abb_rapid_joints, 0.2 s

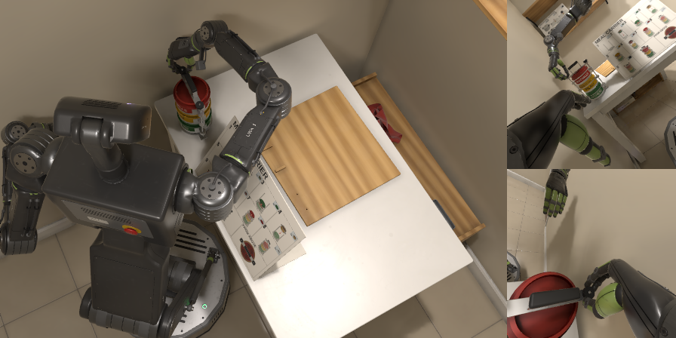R joints 87 18 -97 70 119 -56 -53, 519 25 224, -1 1 -100, -7 100 1, 16, tips 14 30 124, 24 62 126, 6 62 125, -10 43 56, -22 42 51. L joints -35 12 38 132 86 -85 -67, 234 252 144, 21 -31 -93, -55 75 -37, 96, tips 15 12 123, 21 -106 124, 4 -106 125, -13 -107 122, -28 -104 102. Torso joints 473. Base. Camera -356 -372 1650, 39 6 -92, 24 -97 4
T_ROB_R: MoveAbsJ [86.9,17.7,-96.8,69.7,119.3,-55.8,-52.6], vmax, fine, tool0;
T_ROB_R: g_MoveTo 16.5;
T_ROB_R: Set_thumb [14.4,30.4,124.2];
T_ROB_R: Set_index [24.4,61.6,125.6];
T_ROB_R: Set_middle [5.6,62.3,125.4];
T_ROB_R: Set_ring [-10.0,42.8,55.8];
T_ROB_R: Set_little [-21.9,42.2,50.7];
T_ROB_L: MoveAbsJ [-34.6,12.1,38.0,132.1,85.9,-84.7,-66.5], vmax, fine, tool0;
T_ROB_L: g_MoveTo 96.0;
T_ROB_L: Set_thumb [15.1,12.0,123.1];
T_ROB_L: Set_index [21.1,-105.7,124.2];
T_ROB_L: Set_middle [4.0,-106.2,125.3];
T_ROB_L: Set_ring [-12.5,-106.9,121.5];
T_ROB_L: Set_little [-28.1,-104.4,102.2];
Set_torso [473.1];
Set_base [0.0,0.0,0.0];

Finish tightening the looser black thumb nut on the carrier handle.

T_ROB_R: MoveAbsJ [87.3,18.2,-97.3,71.0,118.6,-54.7,-50.3], vmax, fine, tool0;
T_ROB_R: g_MoveTo 1.5;
T_ROB_R: Set_thumb [20.0,60.8,111.9];
T_ROB_R: Set_index [21.2,45.7,119.7];
T_ROB_R: Set_middle [5.7,46.6,118.1];
T_ROB_R: Set_ring [-10.1,43.1,55.8];
T_ROB_R: Set_little [-21.3,41.3,51.1];
Set_base [-0.2,0.1,0.0];
